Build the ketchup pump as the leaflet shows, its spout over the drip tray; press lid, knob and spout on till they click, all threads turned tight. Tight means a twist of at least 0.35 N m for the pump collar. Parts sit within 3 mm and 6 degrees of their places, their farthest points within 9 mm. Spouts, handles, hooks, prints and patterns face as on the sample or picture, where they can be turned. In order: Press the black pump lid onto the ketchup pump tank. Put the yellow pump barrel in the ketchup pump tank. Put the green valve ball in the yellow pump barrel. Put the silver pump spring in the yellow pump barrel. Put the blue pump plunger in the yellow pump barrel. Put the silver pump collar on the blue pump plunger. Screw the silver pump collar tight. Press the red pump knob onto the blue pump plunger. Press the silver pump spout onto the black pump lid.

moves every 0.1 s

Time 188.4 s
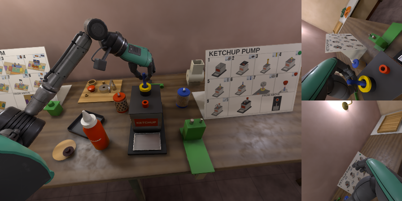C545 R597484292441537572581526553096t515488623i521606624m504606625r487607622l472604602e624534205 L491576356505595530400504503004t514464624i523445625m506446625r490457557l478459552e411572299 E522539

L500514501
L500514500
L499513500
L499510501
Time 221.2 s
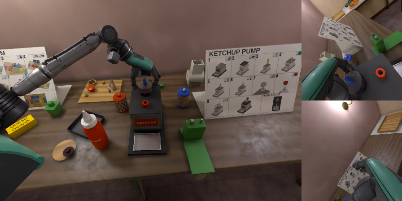C545 R597484292441537572581526553096t515488623i521606624m504606625r487607622l472604602e624534204 L492586357499600499403499476059t516491624i524416625m506416626r490459560l479461554e406556304 E522539

L501499500501449499500r500501505l500500503
L500500499500449500500r500501505l500500503
L500500500500449500500
L500500500500448500500l500500502
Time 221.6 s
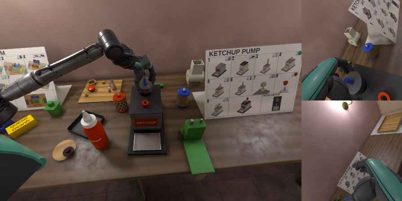C545 R597484292441537572581526553096t515488623i521606624m504606625r487607622l472604602e624534204 L492586357500600499445500417059t516490624i524416625m506416626r490460566l478461558e401554301 E522539

L500499500500448500500
L500499500500452500500l500500502
L500499501500469501500
L500500500500488501500
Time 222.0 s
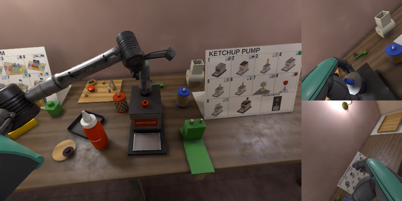C545 R597485292441537572581526553096t515488623i521606624m504606625r487607622l472604602e624534204 L492586357501600500497500400059t515490624i524416625m506416626r490460566l478461560e410559306 E522539

Le502497502
hold
hold
hold
hold
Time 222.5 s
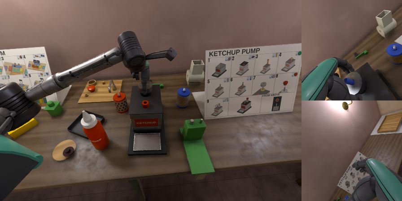C545 R597485292441537572581526553096t515488623i521606624m504606625r487607622l472604602e624534204 L492586357501600500498500400059t515490624i524416625m506416626r490460566l478461560e411558307 E522539

L500500500500501500500t500495500i500505500m500505500
L499500499500505500500
L499500499500516500500t499500500i500501500m500501500
L500500500500528500500t500494500i500501500m500502499l501500499
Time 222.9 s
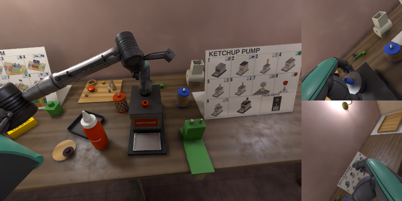C545 R597485292441537572581526553096t515488623i521606624m504606625r487607622l472604602e624534204 L491586357501600500487500401054t516489625i524420625m506419626r490460566l478461560e408558305 E522539

L500500500500539500500t500485498i500505499m500506498r500500497l501500497
L500500500500547500500t501476496i499510499m500510497
L500499500500551499500r500500497
L500499501500552499500t500477496i499512499m500512498r500500497l501499497
